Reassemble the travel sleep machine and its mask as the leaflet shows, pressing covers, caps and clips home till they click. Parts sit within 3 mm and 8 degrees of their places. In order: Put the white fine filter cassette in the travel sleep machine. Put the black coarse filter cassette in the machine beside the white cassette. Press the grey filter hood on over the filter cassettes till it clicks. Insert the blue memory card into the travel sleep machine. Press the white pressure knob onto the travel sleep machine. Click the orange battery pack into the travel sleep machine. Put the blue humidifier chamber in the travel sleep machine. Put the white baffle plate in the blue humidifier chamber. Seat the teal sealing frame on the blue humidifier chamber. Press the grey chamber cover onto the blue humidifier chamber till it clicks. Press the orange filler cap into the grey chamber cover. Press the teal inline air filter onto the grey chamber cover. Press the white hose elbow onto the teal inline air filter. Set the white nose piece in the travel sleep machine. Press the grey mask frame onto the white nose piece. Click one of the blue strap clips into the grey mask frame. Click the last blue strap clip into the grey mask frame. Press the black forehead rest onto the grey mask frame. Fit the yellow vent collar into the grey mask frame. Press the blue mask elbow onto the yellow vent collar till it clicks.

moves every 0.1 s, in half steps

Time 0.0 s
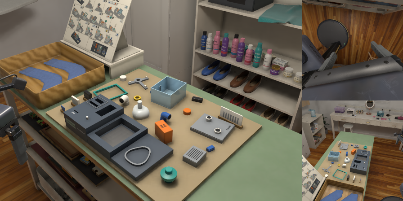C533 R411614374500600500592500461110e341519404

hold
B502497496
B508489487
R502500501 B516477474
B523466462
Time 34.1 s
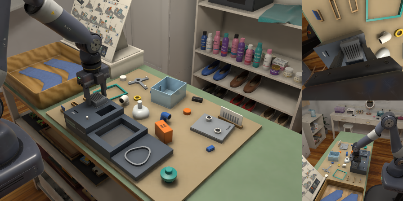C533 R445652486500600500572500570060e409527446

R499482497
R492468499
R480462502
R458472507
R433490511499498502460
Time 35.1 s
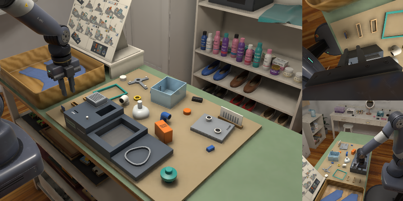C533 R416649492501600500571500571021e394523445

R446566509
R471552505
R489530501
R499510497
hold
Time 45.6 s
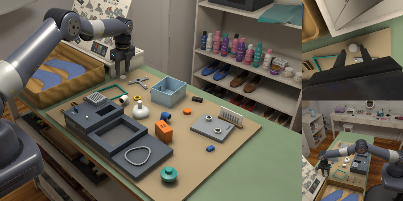C533 R464664558492599506572501570044e425579487

hold
R501498498
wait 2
R501504498
R501512496
R499522496
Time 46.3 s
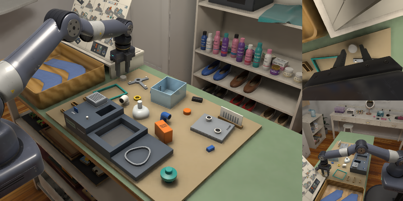C533 R464666558492599507572501570044e425579487

R499528497
R498524499
R501516498
hold
R501500498
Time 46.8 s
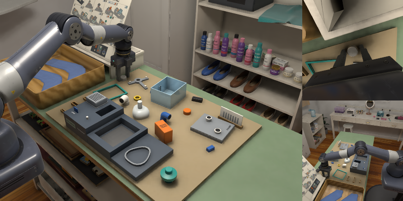C533 R464671558492599507572501570044e426582488

R499498497500500500460
R499498497500500500460
R499498497502500501461
hold
hold
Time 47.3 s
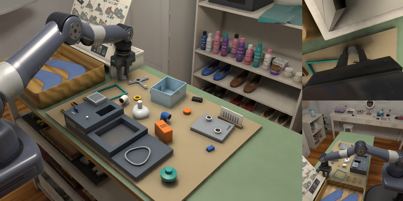C533 R464671558492599507572501570031e426582487

R501498498
hold
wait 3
R498488489500502500500
R494476475500506500500
R488452447501512498500
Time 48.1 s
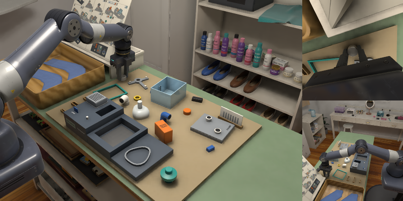C533 R464670557492599507573500569031e425577486

R481428418498518499500
R478412396498522499500
R475412386498524499500
R472416383500526500500
R474428384499526502500
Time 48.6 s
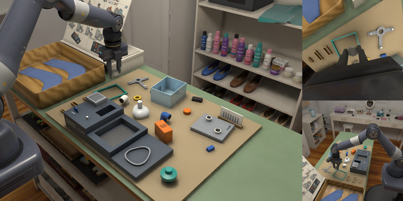C533 R457648530496599509586499552031e417544466

R473454385497526501500
R473478385497526501500
R473492385497526501500
R474496384500526500500
R473498385500526500500
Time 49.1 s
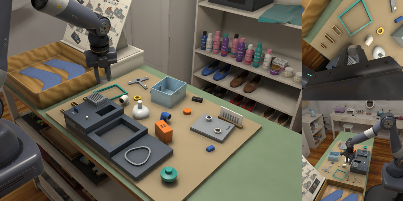C533 R450641502497599510595500532031e408527446

R474500384499526502500
R473502385499524502500
R474506388500524500500
R476520395500524500500
R478536408498522499500
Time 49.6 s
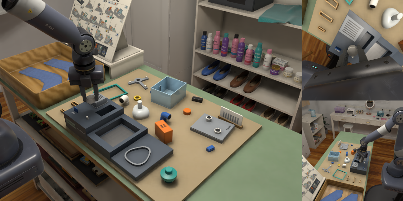C533 R442643468499599511600500506031e400520429

R485534438498514499500
R494522468500506500500
R498512487
hold
hold
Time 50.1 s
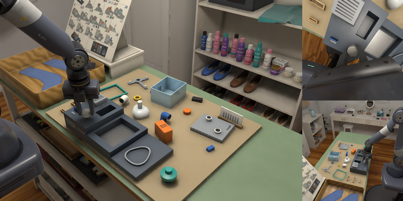C533 R440649459500599511600500499031e401520428

hold
hold
R500498500500502500500
R500500500
R500502500
R500504500
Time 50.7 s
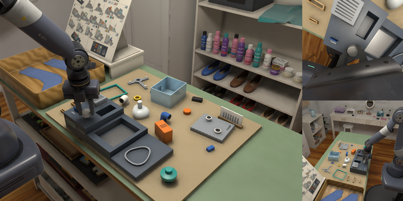C533 R440649460500599511600500498031e401520428

R500506500
R500510500
R501512498
R499510497
R500506500
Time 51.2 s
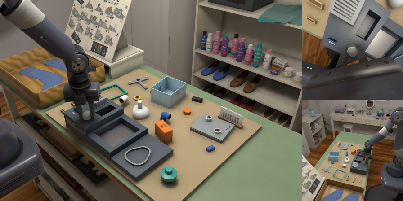C533 R440652460500599511600500498031e404521430

R500502500
hold
hold
R501504498
R501510498
R500512500
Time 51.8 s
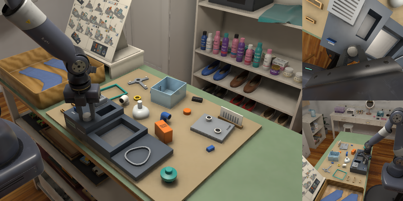C533 R440653460500599511600500498031e405521430

R500512500
R500518500
R500524500
R501524498
hold
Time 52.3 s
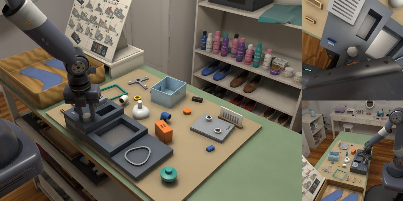C533 R440654460500599512600500498031e406521431

hold
R500514500
R500506500
R500500500
R501496498
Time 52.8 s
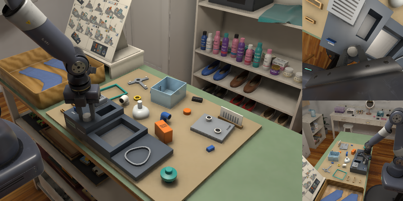C533 R440654460500599511600500498031e405521431

hold
hold
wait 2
R500498500498500499510
hold
hold
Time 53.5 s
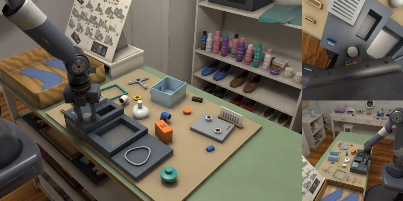C533 R440653460501599510600500498041e405521431

hold
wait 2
R501492498
R501482498
R501470498
R505462497499502502540
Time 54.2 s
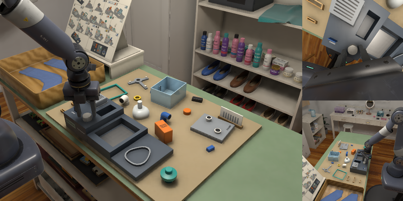C533 R440651460500599510600500498041e402520429

R525472496499512502500
R548488495499522502500
R577498492497534503500
R599500489494546504500
R608502488494550504500
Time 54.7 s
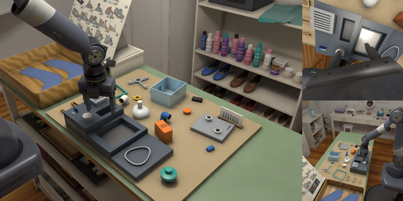C533 R456646458500600508596502473080e408522429

R609500488495550503500
R609500488495550503500
R612500487495552503500
R608502488494550500500
R607508490494550500500
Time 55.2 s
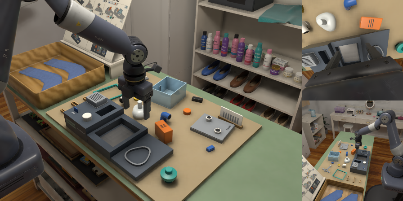C533 R486646454499600503572502431081e427531431

R601524490496546501500
R588538490496540499500
R560536491496528499500
R531524496499514497500
R511510499501506498500
